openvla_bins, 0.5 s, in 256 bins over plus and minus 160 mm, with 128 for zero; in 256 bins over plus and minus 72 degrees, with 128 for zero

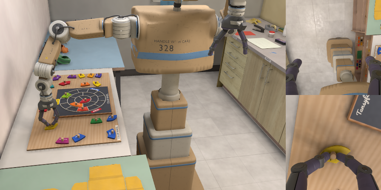R -484 148 1471, -3 87 49, 90 -19 40, 10, tips 0 -14 146, 0 13 147. L 342 -173 1122, -3 87 49, -98 6 -16, 126, tips 0 75 146, 0 -74 147. Base. Camera 897, 3 -87 -49

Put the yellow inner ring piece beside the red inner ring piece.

131 102 122 128 125 126 0 128 139 123 128 112 119 128 128 128 128 128 128 255 128 128 128 128 128 128 128 128 128
